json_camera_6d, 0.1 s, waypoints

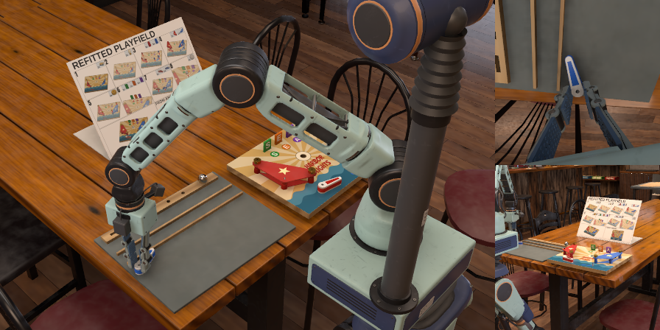R -254 224 1526, 0 79 62, 91 26 -33, 22. Base. Camera 1154, 0 -79 -61
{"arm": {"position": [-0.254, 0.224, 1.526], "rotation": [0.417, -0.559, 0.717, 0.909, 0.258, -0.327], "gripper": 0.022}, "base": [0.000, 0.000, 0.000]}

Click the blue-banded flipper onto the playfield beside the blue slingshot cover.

{"arm": {"position": [-0.252, 0.197, 1.506], "rotation": [0.417, -0.559, 0.717, 0.909, 0.258, -0.327], "gripper": 0.000}, "base": [0.000, 0.000, 0.000]}
